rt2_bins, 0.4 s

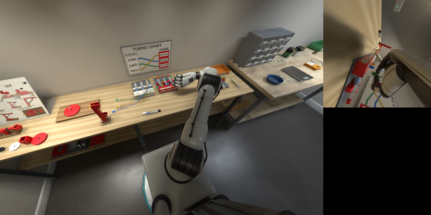R 693 -265 945, 81 51 -30, -53 85 0, 0, tips 25 52 154, 26 80 157, 9 64 89, -14 61 79, -31 59 72. Base. Camera 10 127 1589, 55 -22 -81, -37 -93 0

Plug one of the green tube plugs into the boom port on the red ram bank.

0 129 130 128 128 128 128 255 128 128 128 128 128 128 128 128 128 128 128 128 128 128 128 128 128 128
